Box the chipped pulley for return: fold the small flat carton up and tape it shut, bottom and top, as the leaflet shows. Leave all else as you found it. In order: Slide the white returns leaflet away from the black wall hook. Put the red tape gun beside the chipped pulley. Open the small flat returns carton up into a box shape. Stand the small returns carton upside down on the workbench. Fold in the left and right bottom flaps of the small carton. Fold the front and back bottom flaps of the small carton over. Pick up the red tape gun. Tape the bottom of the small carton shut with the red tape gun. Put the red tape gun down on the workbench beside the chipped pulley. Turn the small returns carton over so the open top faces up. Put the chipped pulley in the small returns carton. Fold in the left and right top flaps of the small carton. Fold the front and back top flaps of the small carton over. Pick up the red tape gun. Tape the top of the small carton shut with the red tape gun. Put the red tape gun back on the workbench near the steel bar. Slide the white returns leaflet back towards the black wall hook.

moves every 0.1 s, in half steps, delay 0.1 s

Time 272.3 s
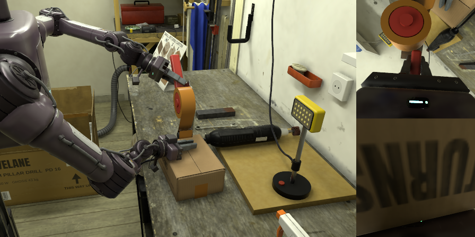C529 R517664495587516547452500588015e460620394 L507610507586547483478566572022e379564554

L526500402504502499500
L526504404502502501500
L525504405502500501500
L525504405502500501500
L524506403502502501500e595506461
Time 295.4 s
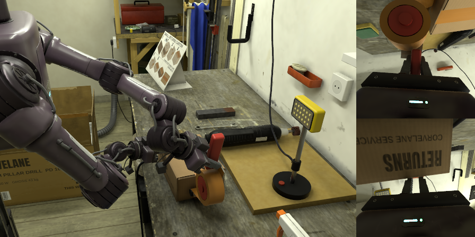C529 R496664489586521547452500588015e456624391 L530640433571561537472476593022e450593482

hold
hold
L496498518
L493496522
hold
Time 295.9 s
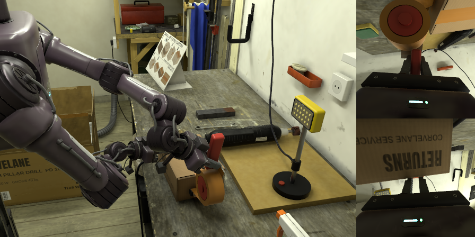C529 R496664489586521547452500588015e456624391 L530640434570561537472476593023e450593483

L498500515
L499500513
hold
hold
L496498518
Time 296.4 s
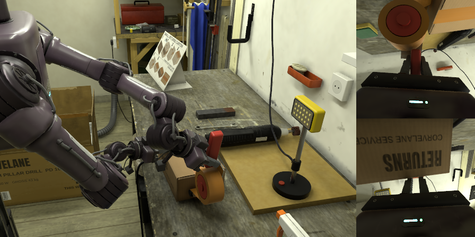C529 R496664489586521547452500588015e456624391 L530639435570561537472476593023e450593484

L493498522
hold
hold
hold
L499488511507500502500e494508493
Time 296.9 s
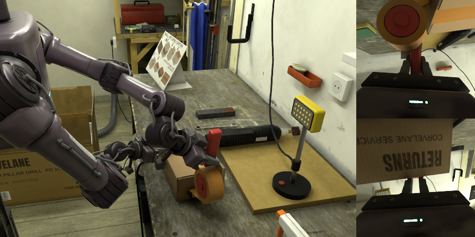C529 R496664489586521547452500588015e456624391 L529639436571561536472477593024e450594485

L499476511e493514498
L499468513502498499500e490516503
L496464518499498498500e489516507
L495462520498500499500e490516509
L497464519498500499500e489516507
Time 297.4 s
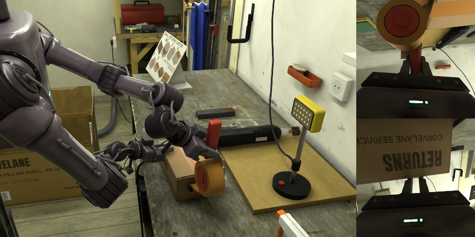C529 R496664490586521547452500588015e456624391 L529632438571561535471480594024e447598487

L498476515500500500500
hold
hold
hold
L501504496500500500500
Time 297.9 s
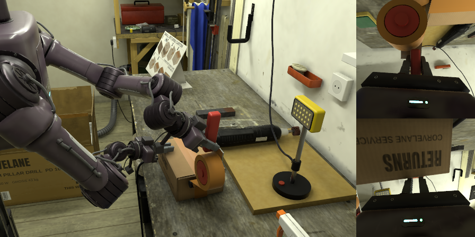C529 R496664490586521547452500588015e456624391 L528628439572562533471483594024e446600489

L504510491491500498500
L499520504481500492500
L492530523475500492500
L489530530476500494500
L492522523482500494500
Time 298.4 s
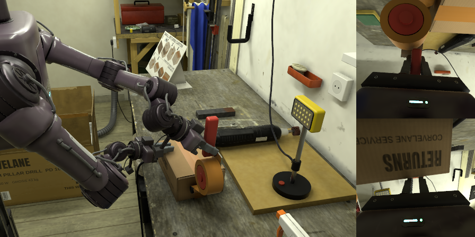C529 R496664490586521547452500588015e456624391 L528634442575562522471501596022e445596501

L495510512491500498500
hold
hold
hold
L498498501498500499500
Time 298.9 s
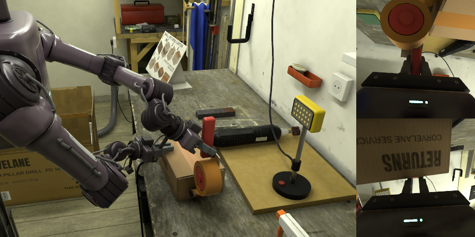C529 R496664490586521547452500588015e456624391 L527636443575563520471504596022e444595504

hold
L497496511496498499500
L495492528491496496500
L493490535491494496500
L492492531495494497500e489498520
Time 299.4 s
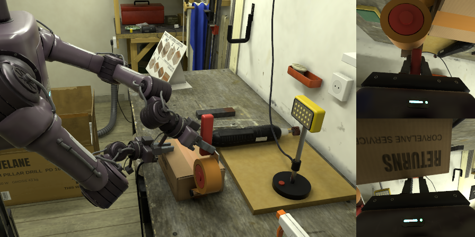C529 R496664490586521547452500588015e456624391 L526635447576562519468510594022e442595510

L493498520498492499500e495504505
L496498518502490501500e497512490
L497500513505492503500e498516484
L497500511507496502500e499510488
Le502508491
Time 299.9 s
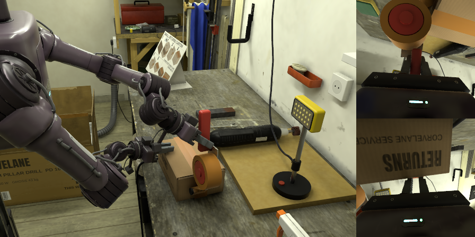C529 R496664490586521547452500588015e456624391 L526634449576562521463514592022e441596510

hold
hold
L500500506509506502500
L500500506509512502500
L498498507507512502500
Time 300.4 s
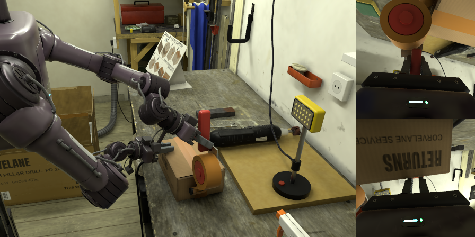C529 R496664490586521547452500588015e456624391 L526634449577562518467514593022e441594512

L498498507507512502500
L498500507507512502500
L498500509507510502500
L498500507508510500500
L498498507509510502500
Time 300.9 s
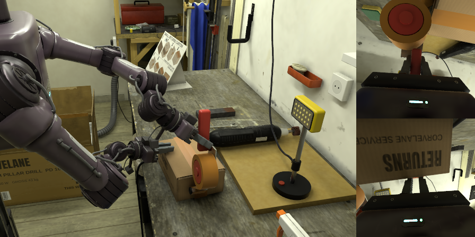C529 R496664490586521547452500588015e456624391 L525634449578562510476515596022e440590517

hold
hold
hold
L501492510509496502500
L501480510511490503500
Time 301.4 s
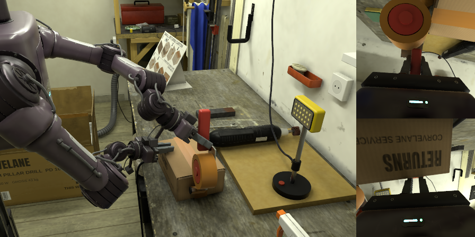C529 R496664490586521547452500588015e456624391 L525633449578562509477514596022e440589517

L501472510511488503500
L499468511509490502500e507526465
L498466515504496501500
L496468518
L496480516504500501500
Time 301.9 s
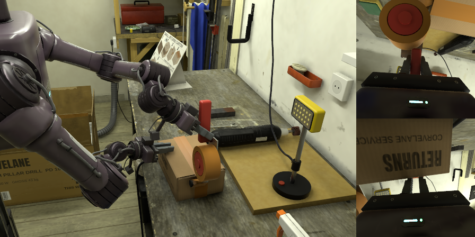C529 R496664490586521547452500588015e456624391 L525625450577562515471513595022e441595512

hold
hold
hold
L498490517504500501500
L496482524500500500500
L495486522
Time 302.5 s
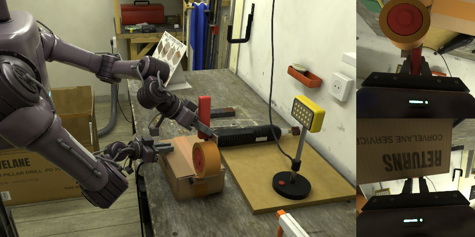C529 R496664490586521547452500588015e456624391 L525622451578562514471516594022e439596513

hold
hold
hold
L497500519502500499500
L493496529498500499500
